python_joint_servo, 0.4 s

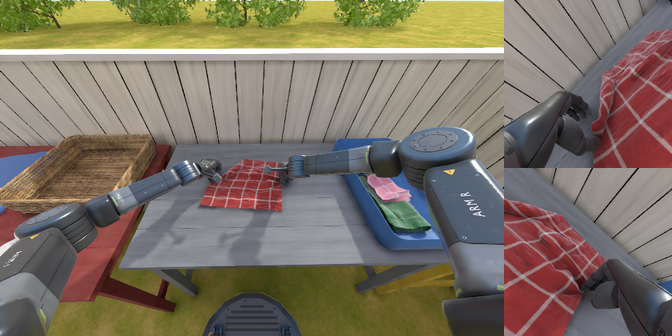R joints 95 24 -128 83 50 -40 86, 587 -136 796, -1 0 -100, 100 4 -1, 0, tips 14 46 123, 22 52 126, 4 47 124, -13 47 121, -28 49 109. L joints 60 38 -76 83 31 -38 47, 619 167 803, 23 -6 -97, -93 27 -24, 44, tips 14 -16 125, 21 -75 125, 4 -75 126, -13 -76 121, -27 -78 109. Torso joints 290. Base. Head 0 43. Camera 96 1 1383, 70 0 -71, 0 -100 0
right.servo_j([1.652, 0.427, -2.233, 1.443, 0.881, -0.697, 1.503])
right.gripper.move(0.000)
right.move_thumb(0.014, 0.046, 0.123)
right.move_index(0.022, 0.052, 0.126)
right.move_middle(0.004, 0.047, 0.124)
right.move_ring(-0.013, 0.047, 0.121)
right.move_little(-0.028, 0.049, 0.109)
left.servo_j([1.044, 0.670, -1.324, 1.442, 0.534, -0.664, 0.816])
left.gripper.move(0.044)
left.move_thumb(0.014, -0.016, 0.125)
left.move_index(0.021, -0.075, 0.125)
left.move_middle(0.004, -0.075, 0.126)
left.move_ring(-0.013, -0.076, 0.121)
left.move_little(-0.027, -0.078, 0.109)
torso.move(0.290)
base.move(0.000, 0.000, 0.000)
head.move(0.000, 0.750)

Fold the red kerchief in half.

right.servo_j([1.645, 0.425, -2.234, 1.438, 0.878, -0.694, 1.505])
right.move_thumb(0.020, 0.077, 0.106)
right.move_index(0.019, 0.030, 0.116)
right.move_middle(0.005, 0.040, 0.120)
left.servo_j([1.052, 0.673, -1.315, 1.396, 0.557, -0.651, 0.803])
left.gripper.move(0.043)
left.move_thumb(0.014, -0.017, 0.124)
left.move_index(0.021, -0.075, 0.126)
left.move_ring(-0.012, -0.076, 0.121)
